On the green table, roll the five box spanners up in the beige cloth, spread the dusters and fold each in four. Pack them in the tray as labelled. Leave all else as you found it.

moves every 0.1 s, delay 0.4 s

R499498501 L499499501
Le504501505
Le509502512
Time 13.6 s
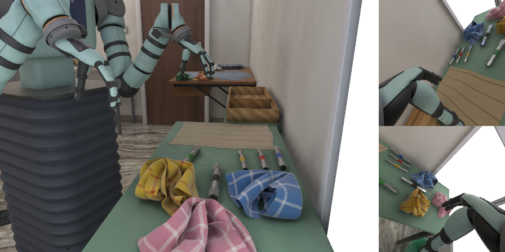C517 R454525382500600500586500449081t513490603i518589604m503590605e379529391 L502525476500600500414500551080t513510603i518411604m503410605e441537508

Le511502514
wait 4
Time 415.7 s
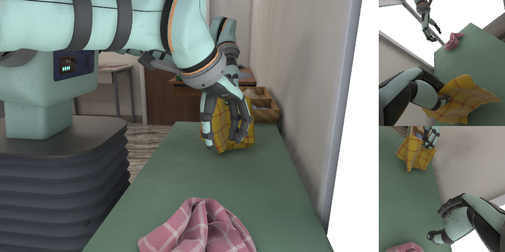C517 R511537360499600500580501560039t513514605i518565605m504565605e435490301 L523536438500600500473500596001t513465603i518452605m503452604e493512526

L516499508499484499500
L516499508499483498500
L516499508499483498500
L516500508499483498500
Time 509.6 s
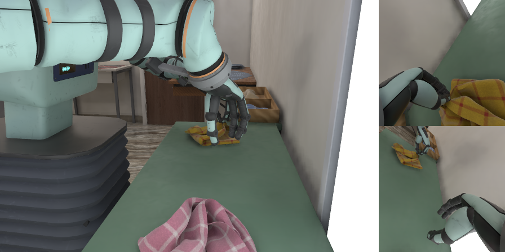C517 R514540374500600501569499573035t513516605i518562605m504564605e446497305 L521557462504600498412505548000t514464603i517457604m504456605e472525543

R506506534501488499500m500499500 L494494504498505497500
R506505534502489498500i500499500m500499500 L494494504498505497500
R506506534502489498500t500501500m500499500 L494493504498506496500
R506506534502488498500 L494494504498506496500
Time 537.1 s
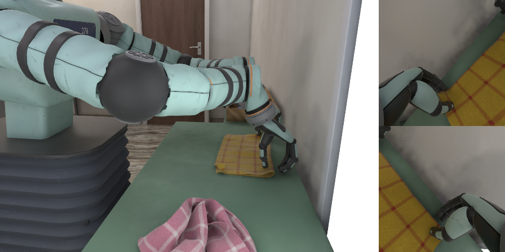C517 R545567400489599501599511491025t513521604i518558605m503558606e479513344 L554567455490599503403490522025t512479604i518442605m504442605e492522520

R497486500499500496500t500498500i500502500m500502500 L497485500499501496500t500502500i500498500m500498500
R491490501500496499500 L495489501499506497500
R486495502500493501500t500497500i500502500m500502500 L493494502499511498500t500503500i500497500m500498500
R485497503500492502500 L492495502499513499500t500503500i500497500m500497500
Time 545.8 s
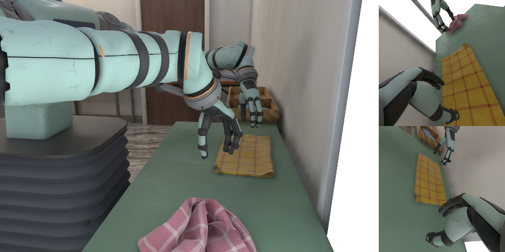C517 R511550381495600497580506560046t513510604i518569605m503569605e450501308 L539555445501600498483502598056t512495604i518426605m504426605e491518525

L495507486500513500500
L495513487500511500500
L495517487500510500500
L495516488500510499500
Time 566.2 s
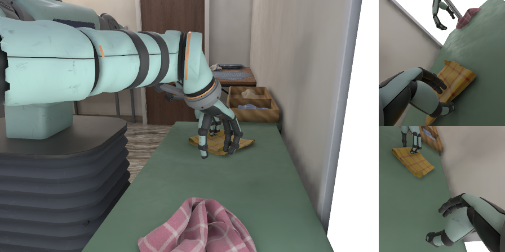C517 R511550381495600497580506560046t513510604i518569605m503569605e451502308 L511567460512598484443519580031t512482604i518439605m503439605e465516552

L500482498504500503500t500502500i500498500m500498500
L504487493503499503500t500505500i500495500m500495500
L509492487502498502500t500502500i500498500m500498500
L512494485502498501500t500505500i500496500m500495500
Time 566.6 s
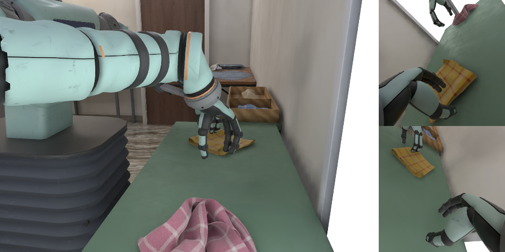C517 R511550381495600497580506560046t513510604i518569605m503569605e451501308 L511561461505600493442509581042t512488604i518433605m503433605e469511551

L512495484502498501500t501502500i500498500m500498500
L511495484502497501500t501505500i500496500m500496500
L510494486502497501500
L506496492t500503500
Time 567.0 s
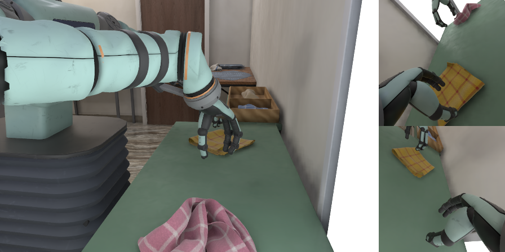C517 R511550381495600497580506560046t513510604i518569605m503569605e451502308 L514558457502600497440504580050t512492604i518429605m503429605e476511546

hold
hold
hold
hold
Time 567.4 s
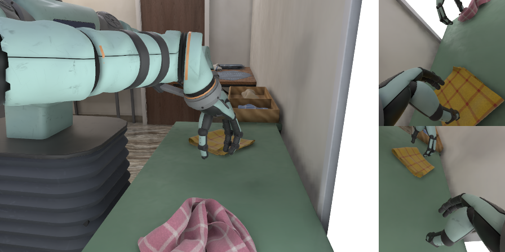C517 R511550380495600497580506560046t513510604i518569605m503569605e451501308 L519556451500600500437500578058t513496604i518425605m503425605e483512540

L502504499500499500500
L504510497500498500500
L505512497499498500500
L504512498499498500500
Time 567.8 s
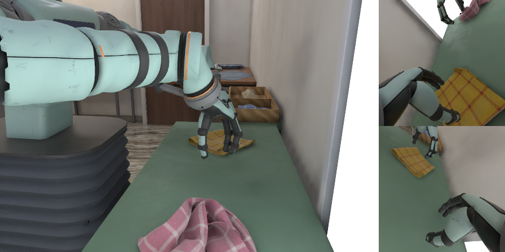C517 R511550381495600497580506560046t513510604i518569605m503569605e450501308 L519556451500600500437500578059t513497604i518425605m503425605e483512540

L502512499
L500511500
L499510500
L498510500
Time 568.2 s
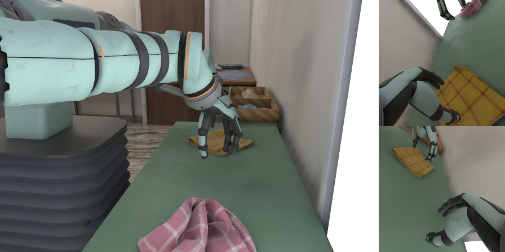C517 R511550380495600497580506560046t513510604i518569605m503569605e451501308 L521561450500600499435500576059t513497604i518425605m503425605e483516538

L499506500
hold
hold
hold
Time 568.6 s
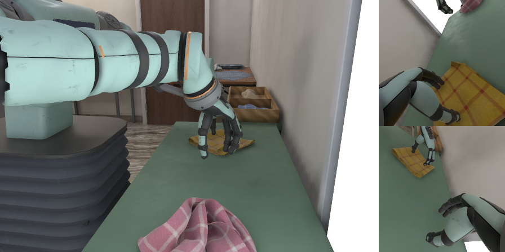C517 R511550381495600497580506560046t513510604i518569605m503569605e450501308 L521567449500600499435500576059t513497604i518425605m503425605e482519537

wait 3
L499498501
hold
L499498500
hold
hold
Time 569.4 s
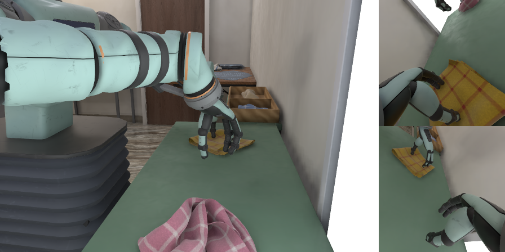C517 R511550381495600497580506560046t513510604i518569605m503569605e450501308 L521568449500600499435500576059t513497604i518425605m503425605e481519537

L499500500
L499501500
L499502500
L499502500
L499502500
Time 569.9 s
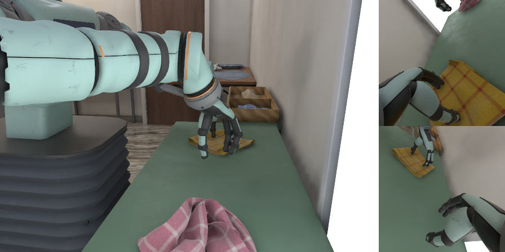C517 R511550381495600497580506560046t513510604i518569605m503569605e450501308 L521568449500600499435500576059t513497604i518425605m503425605e481520537

L499502500t500499500
Lt500492500i499504500m500502500
Lt500486500i499508500m500504500
L499502500t501483499i500511500m500506500
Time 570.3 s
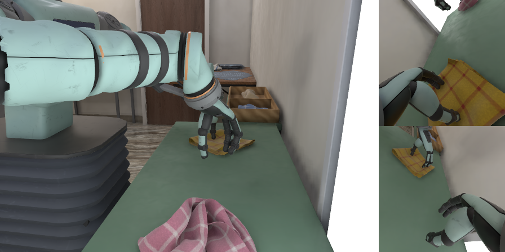C517 R511550381495600497580506560046t513510604i518569605m503569605e450501308 L521569449500600499435501576060t513497604i518425605m503425605e481520537

Lt501485499i500510500m500507500
L499502501t501491499m500507500
hold
L499502501t500502500i500502499m500502500
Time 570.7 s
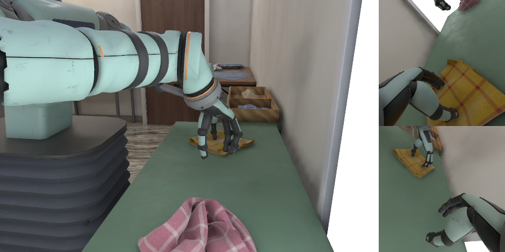C517 R511550380495600497580506560046t513510604i518569605m503569605e451502308 L521569449500600499435501576042t513485604i518432605m503429605e481520537

Lt499507501i500498500m500499500
L499501501t499510501i500496500m500497500
Lt499510501i500496501m500497501
Lt500509500i500496500m500497500
Lt500508500i500496500m500497501
